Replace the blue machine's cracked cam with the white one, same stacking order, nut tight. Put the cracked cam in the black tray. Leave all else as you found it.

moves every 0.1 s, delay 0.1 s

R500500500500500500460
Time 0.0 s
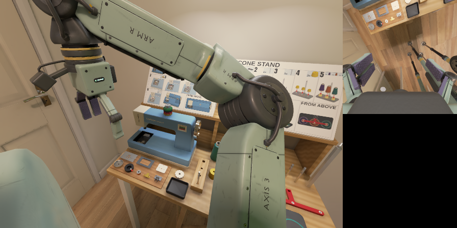C530 R461547318500600500576500435120e540530308

R505500503500508500460
R514501508500520500460e512500495
R523502513500534500460e519501493
R530503517500545500460e524501489
R534503519500552500460e526500486
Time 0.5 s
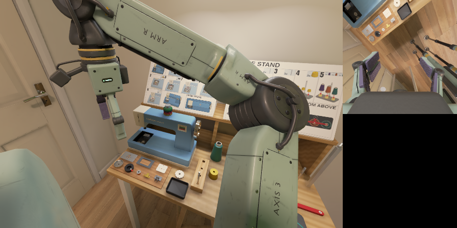C530 R468548322500600500546500411093e545530306

R535503519500553500460e525500485
R535502520500553500461e523500485
R535502520500552499500e520500485
R535503520500553499500e518500485
R534503519500552500500e517500486
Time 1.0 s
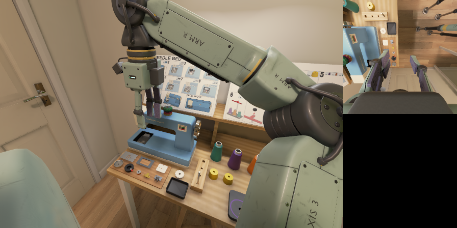C530 R487549333500600500451500413047e558530298

R534503519500552500500e516500487
R533502519500552500500e513500488
R534503519500552499500e511501489
R535503520500553499500e510501490
R535502519501553499500e509500491
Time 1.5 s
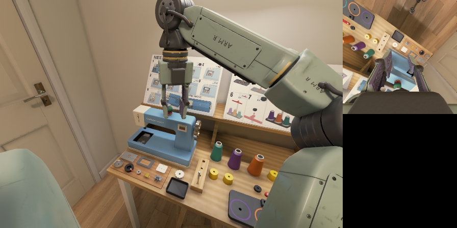C530 R506551344500600499400500492040e566530291

R535502519501553499500e508500492
R534503519500552500500e506501494
R534503520500552500500e505501495
R534503520500552499500e503501497
R535503519500553499500e502501498
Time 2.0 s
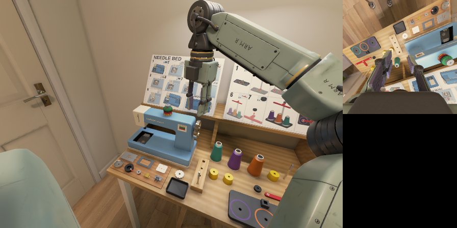C530 R525553354499600500439500579040e570531288

R534503519501552499500e502502499
R534503519501552499500e501501501
R534503520500553500500e499501503
R534503520500553500500e497501505
R531502517500547499500e496502505
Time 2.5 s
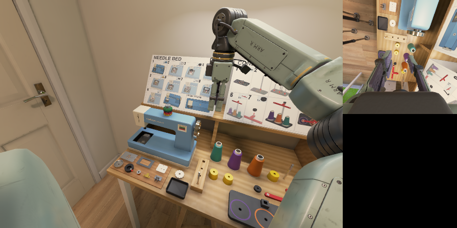C530 R543554365499600499533501594040e571532288

R525501514501538499500e496501505
R515501509501524499500e498501503
R507501504500510499500
hold
R499500500501500500500
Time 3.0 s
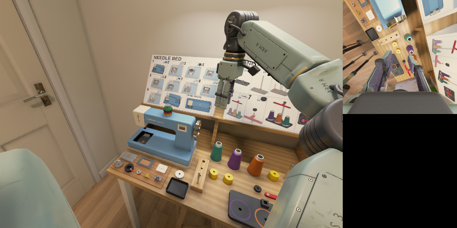C530 R553555370500600499573500568040e569533291

hold
hold
B501501505
B504504518
B508509535
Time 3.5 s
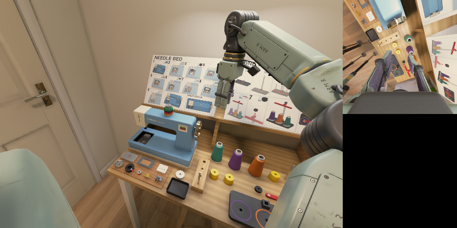C530 R553555370500600501573500568040e570533290

B511513550
B513515559
R500500500 B514515563
B513514559
B511512550
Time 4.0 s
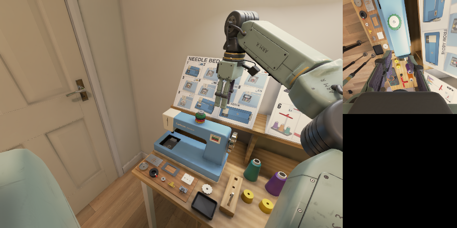C530 R552555370500600500573500568040e572533287

B508509536
R500499499500500500500 B504504518
hold
hold
hold
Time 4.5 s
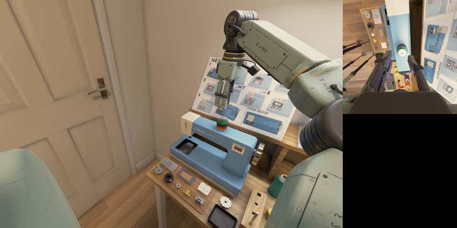C530 R553555370500600500573500568040e569532291

hold
hold
hold
R502508500500504500500
R504518501500508500500
R506528502500512500500
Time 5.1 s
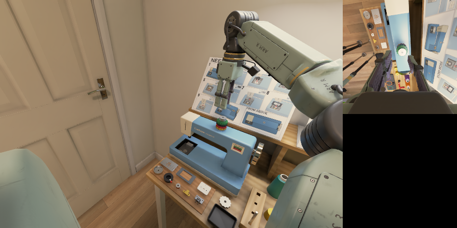C530 R553556370500600500575500567040e570533290

R505532502500513500500
R504528501500508500500
R501521500
R500512499
hold
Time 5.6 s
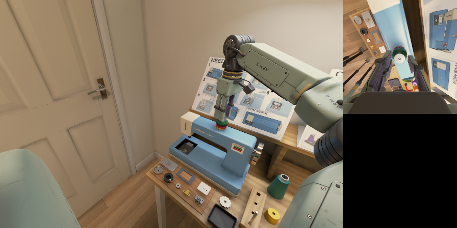C530 R555570371500600500584500554040e576537288

hold
R500499501500500501460
hold
R500500500500500500500
hold
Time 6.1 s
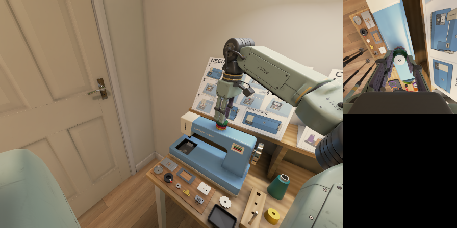C530 R555571371499600500584500554032e576538288

hold
hold
hold
hold
hold
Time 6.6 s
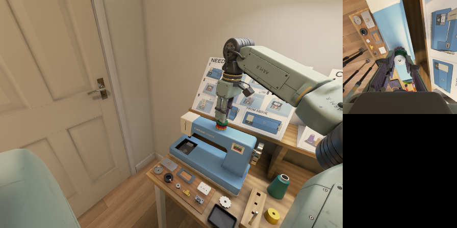C530 R555571371500600500584500554026e576538287

hold
R500500500500476500500
R500500500500452500500
R500500500500442500500
R500500500500442500500
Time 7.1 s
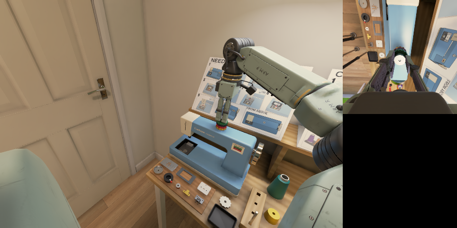C530 R555571371500600500553500585026e577540288

R501500500500442500500
R501500500500443500500
R501500500500443500500e502512507
R501500501500442500500
R501500501500442500500
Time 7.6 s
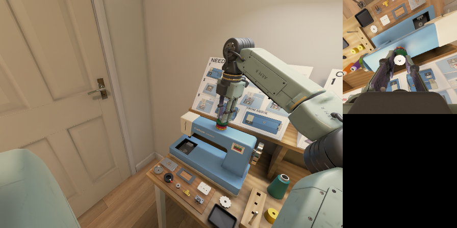C530 R555571371500600500449500586026e579545291

R501500501500442500500e500500501
R501500501500441500500
R500500501501441500500
R500500501501442500500e500500500
R500500501500443500500e499495498
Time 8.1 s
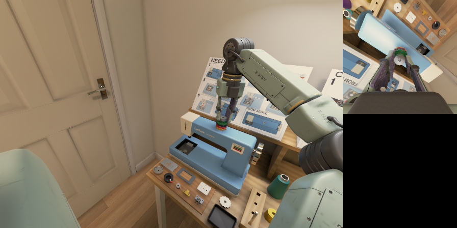C530 R555571370500600500400500495026e579548293

R500500501500442500500
R500499501500442500500e500502501
R500499501500442500500e499497498
R499499501500441501500
R499499501500442501500
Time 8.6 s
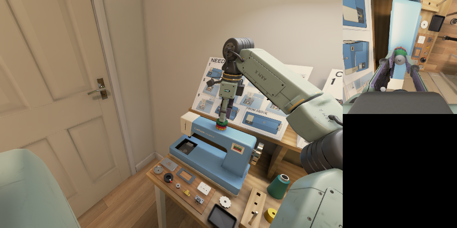C530 R555571371501600500458500409026e579547292

R499499501500443501500e499497499
R499499501500443500500
R499500501500441500500
R499500501500442500500e499497499
R499500500500446500500
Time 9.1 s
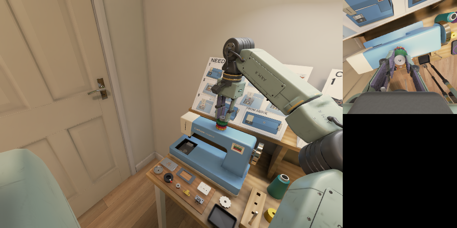C530 R555571371500600500561500420026e579549293

R499500500500467500500
hold
R499500500500498500500
hold
hold
R499500500500500500510
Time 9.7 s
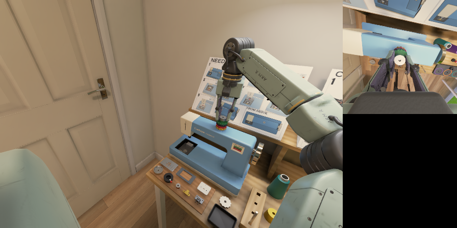C530 R555571371500600500587500451026e579548292

hold
hold
hold
R501500500500504500500
R501500500500524500500
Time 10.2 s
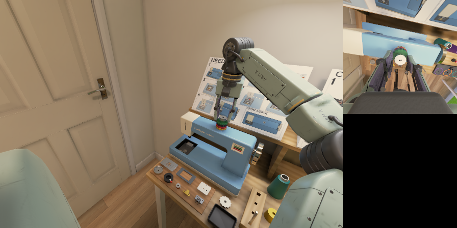C530 R555571371500600500587500450036e579548292

R500500500500546500500
R500499500500556500500
R500499500500557501500e497487494
R500500500500558501500
R500500500500558500500
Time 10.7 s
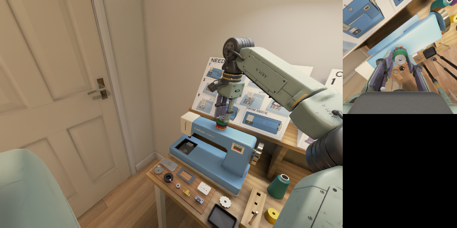C530 R555571371500600500517500401036e578544290

R500500500500558500500
R500500500500557500500
R500500499500557500500e498493496
R500500500500557500500e500498498
R500500500500557500500
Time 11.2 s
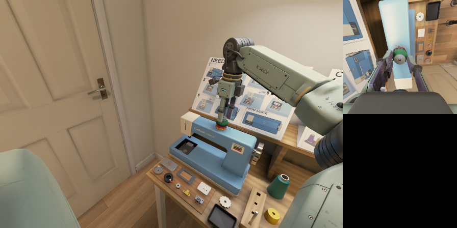C530 R555571371500600500420500439036e576538288

R500500500500558500500e500501500
R500499500500557499500
R500500500500557500500e501503502
R499499500500557500500
R500501500500559500500e502502500
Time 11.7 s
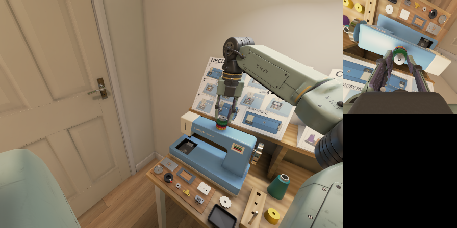C530 R555571371500600500409500541036e576538288

R500500500500559500500e501502500
R500500500500557500500e500500500
R501500500500557500500e500500500
R500500500500558500500
R500501500500558500500e501502501
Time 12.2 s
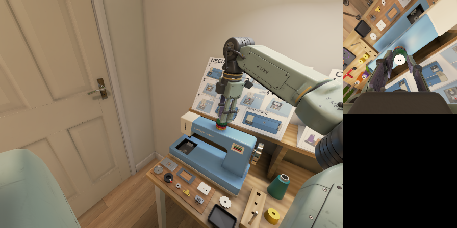C530 R555571371500600500495500600036e576538288

R500499500500557500500
R500500500500558500500
R500499500500554500464e495490496
R500500500500534500500
hold
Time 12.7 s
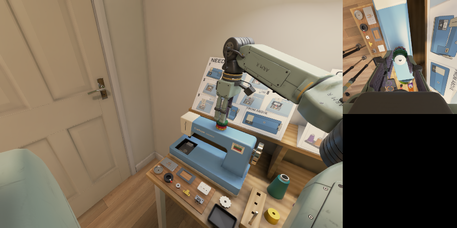C530 R555571371500600500582500557034e575535286

R500500500500502500500
hold
hold
hold
hold
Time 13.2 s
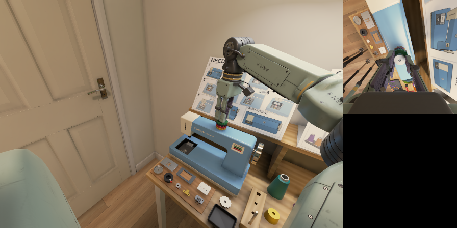C530 R555571371500600500585500553026e575535286

R500500500500496500500
R500500500500475500500
R500500500500454500500
R500500500500444500500
R500500500500443500500
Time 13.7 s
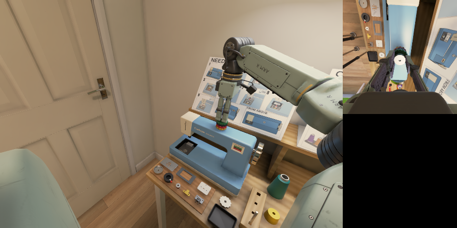C530 R555571371500600500552500585026e576537287

R500500500500442500500
R500500500500442500500
R500500500500442500500
R500500501500442500500
R500500501500442500500
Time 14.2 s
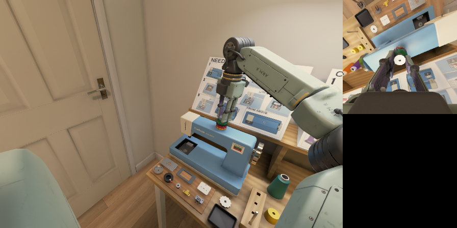C530 R555571371500600500449500586026e578543290

R500500501500442500500
R500500501500442500500
R500500501500442500500
R500500501500441500500e500500501
R500500501500442500500
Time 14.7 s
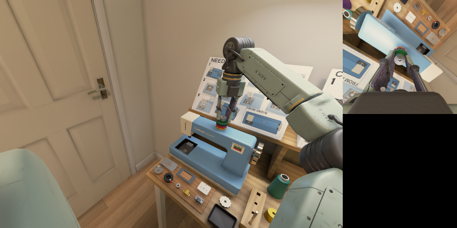C530 R555571371500600499400500496026e579547292

R500500501501442500500
R499500501501443500500e500498499
R499500501500441500500
R499500501500441500500
R499500501500443501500e499497499
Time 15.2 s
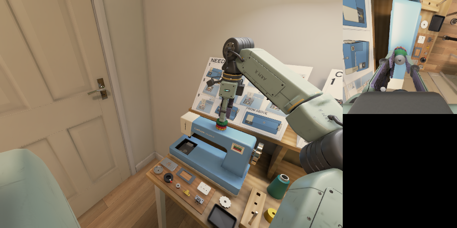C530 R555571371501600500458500409026e579548292

R499500501500442501500
R499500501500441500500
R499500501500441500500e500498498
R499500500500442500500
R499500500500447500500
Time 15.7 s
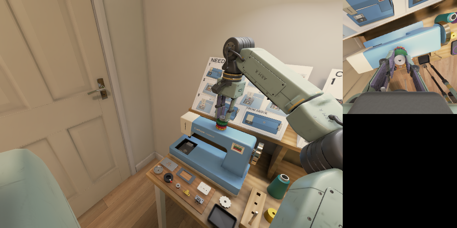C530 R555571371500600500560500420026e579548292

R499500500500466500500
R499500500500487500500
hold
hold
R499500500500501500510
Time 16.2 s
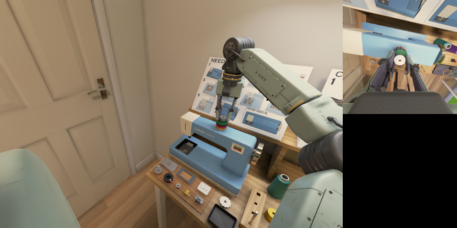C530 R555571371500600501587500451026e579549293

hold
hold
hold
R501500500500504500500
R500500500500524500500
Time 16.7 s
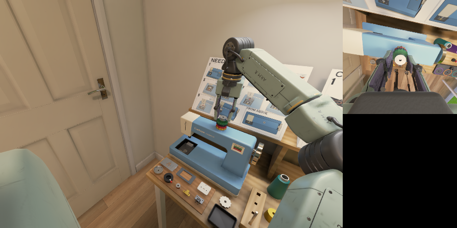C530 R555571371500600501587500450036e579549293

R500500500500546500500
R500500500500556501500e498488494
R500499500500557501500
R500499500500558500500
R500500500500558500500
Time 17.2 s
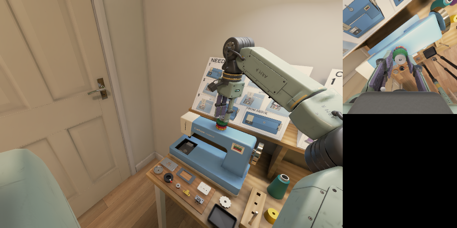C530 R555571371500600500516500401036e578544291

R500500500500558500500
R501500499500558500500
R500500500500558500500
R500500500500557500500
R500500500501557500500e500498498
